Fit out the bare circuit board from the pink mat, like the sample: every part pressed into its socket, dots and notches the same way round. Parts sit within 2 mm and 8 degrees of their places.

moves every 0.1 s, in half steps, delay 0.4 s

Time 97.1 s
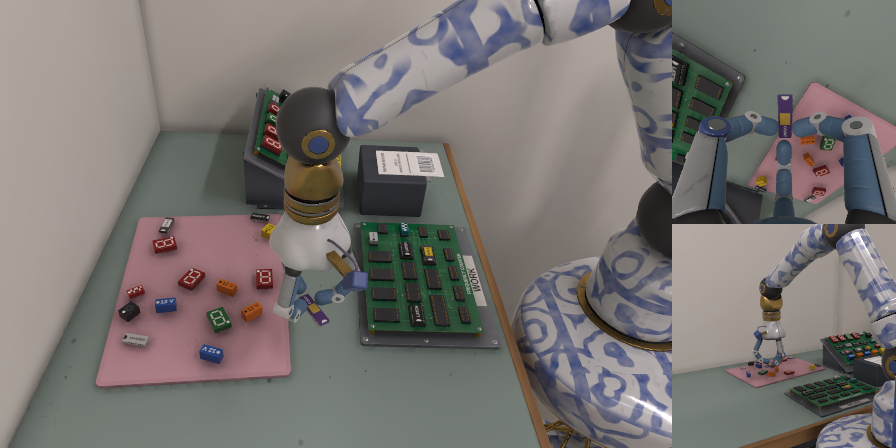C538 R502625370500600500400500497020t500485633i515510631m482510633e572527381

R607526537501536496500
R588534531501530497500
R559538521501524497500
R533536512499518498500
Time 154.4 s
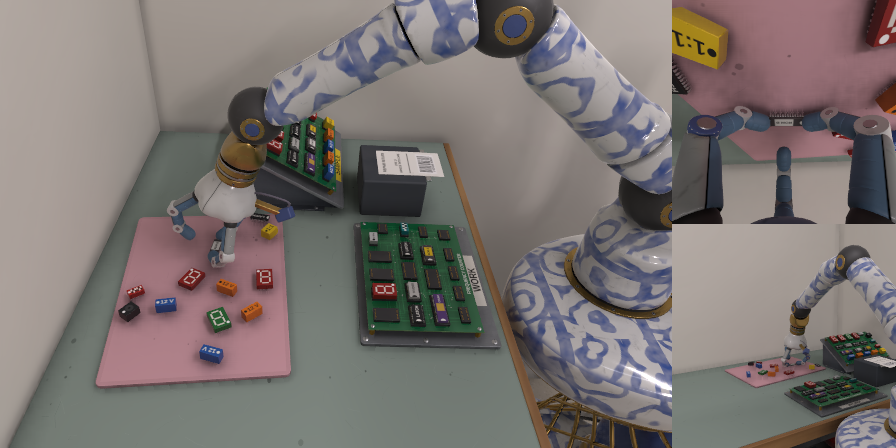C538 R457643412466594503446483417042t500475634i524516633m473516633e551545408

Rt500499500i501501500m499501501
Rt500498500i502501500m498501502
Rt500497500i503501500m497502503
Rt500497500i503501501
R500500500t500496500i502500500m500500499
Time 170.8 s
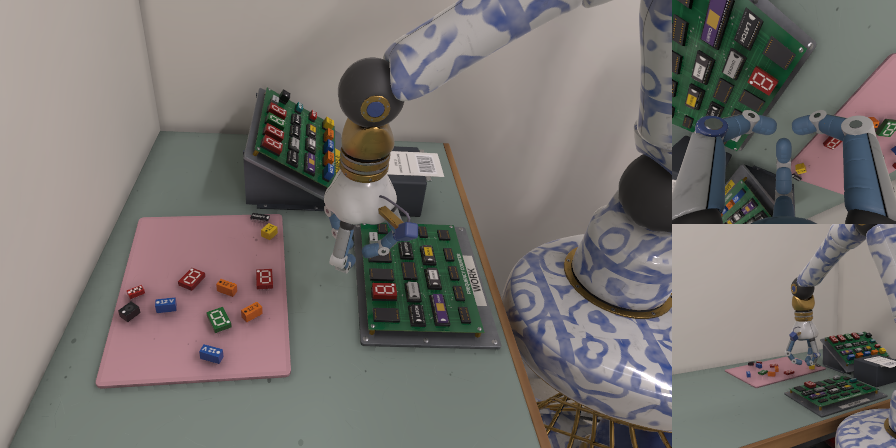C538 R510626391500600505401500485020t500482633i516509632m485509633e581521393

R372514476502438508500
R375518477502440508500
R388524479501444508500
R404528483500452506500
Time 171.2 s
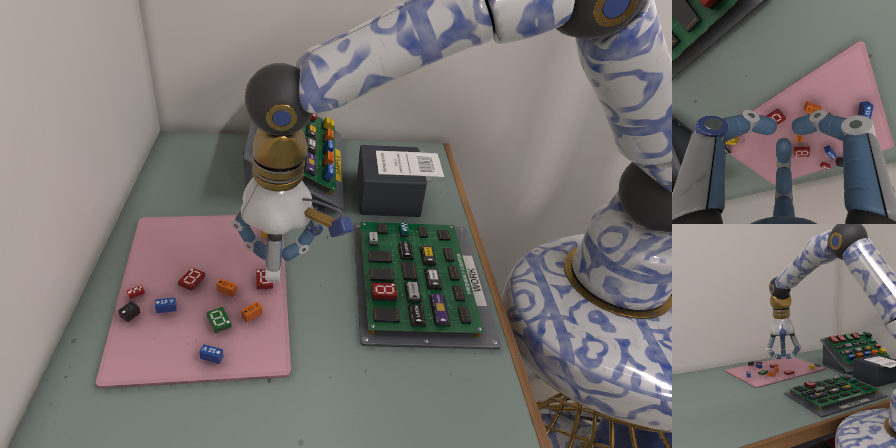C538 R483626386495600507418500442020t500482633i516509632m484509633e563534390

R433532488500464506500
R460532494500474506500
R482518497
R494506500501496502500
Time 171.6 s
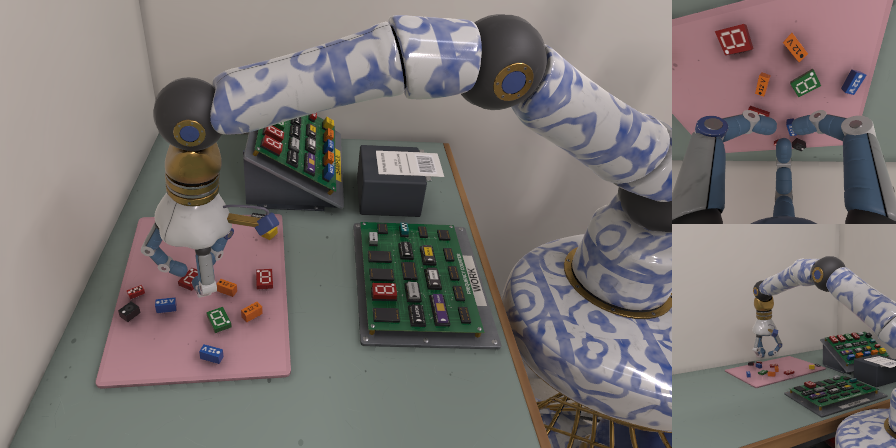C538 R458630381489599505451499413020t500482633i516509632m484509633e545555391

hold
hold
R499504498
R501510496
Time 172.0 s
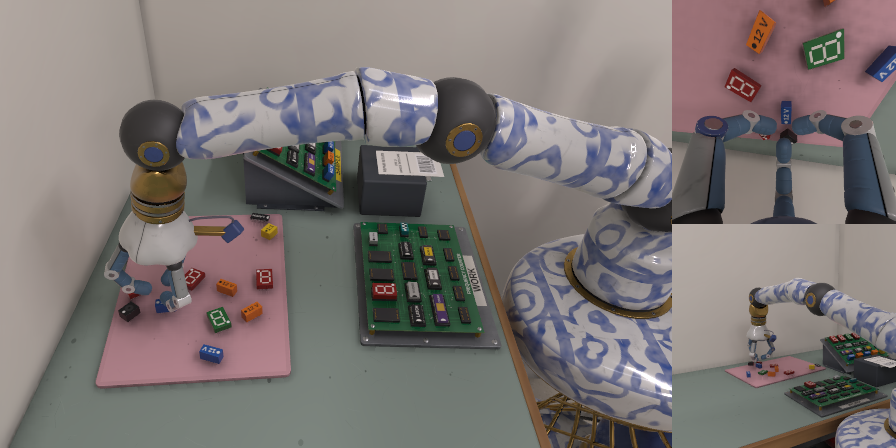C538 R448636379486599502469498405020t500482633i516509632m484509633e538571391

R501518497
R500520500
R500518500
R500516500
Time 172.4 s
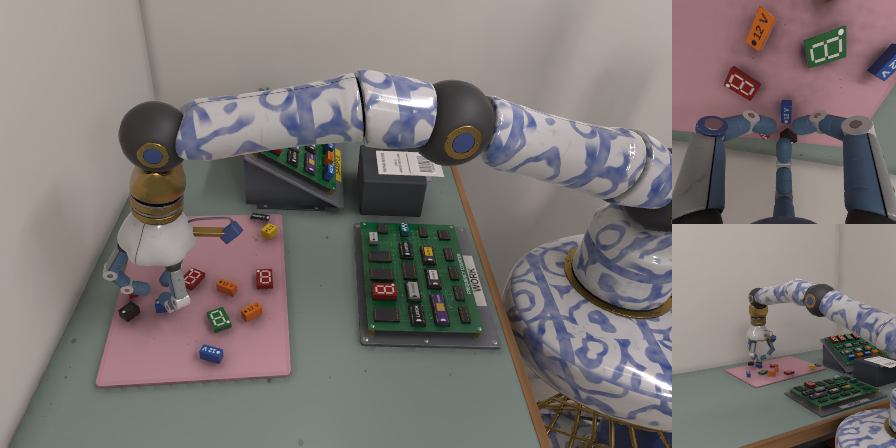C538 R448637379485599502469498405020t500482633i516509632m484509633e538571391

hold
hold
hold
hold
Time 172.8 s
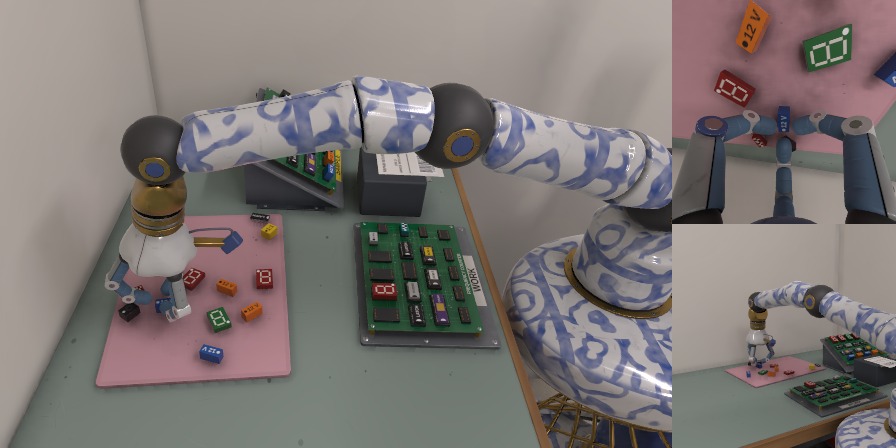C538 R448641378485599502469498405020t500482633i516509632m484509633e537572390

hold
Rt500502502i499499501
Ri497498498
Rt500503499
Rt500504498i497498498
Rt500504498i497498498
Rt500504498
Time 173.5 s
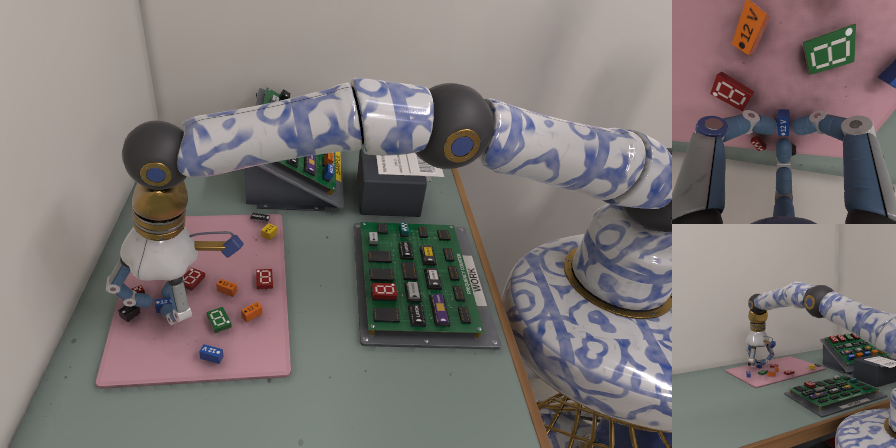C538 R448642378485599502469498405020t500483633i516509633m484509633e537572390

Rt500504498
Rt500504498
hold
hold
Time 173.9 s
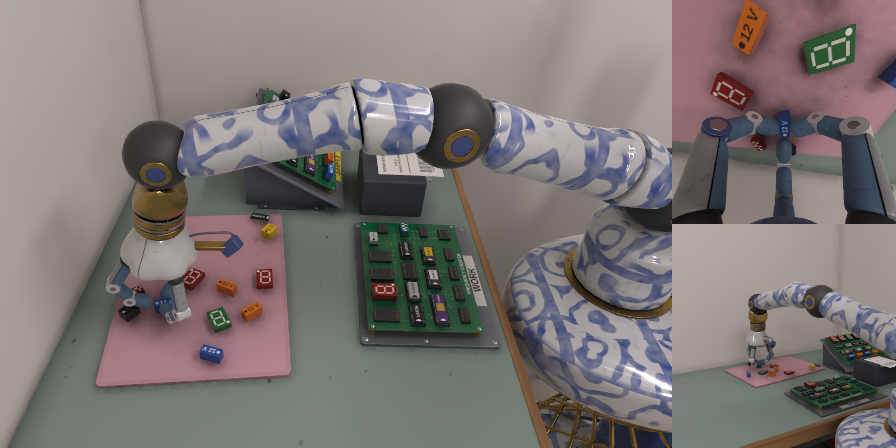C538 R448642378485599502469498405016t500486633i514509631m484509633e537572390

R500496500
R500488500
R500470500
R503460501
R501470502
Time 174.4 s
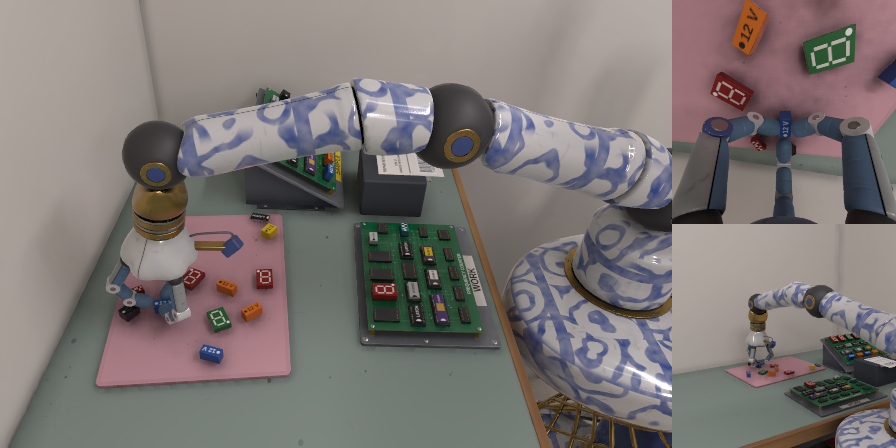C538 R448642378485599502469498405016t500486633i513509631m484509633e537572390

hold
R500500500
hold
hold
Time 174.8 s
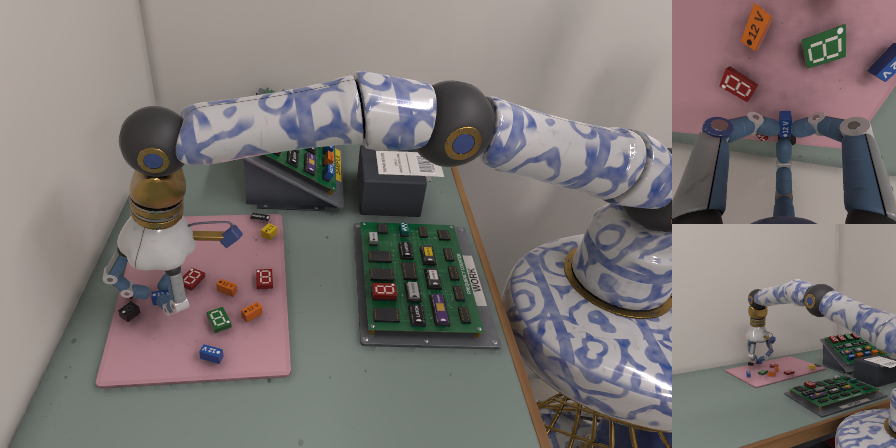C538 R448636378485599502469498405016t500486633i513509631m484509633e538571390

R507492510500490500500
R516486524500478500500
R528484541500466500500
R538490553500456500500
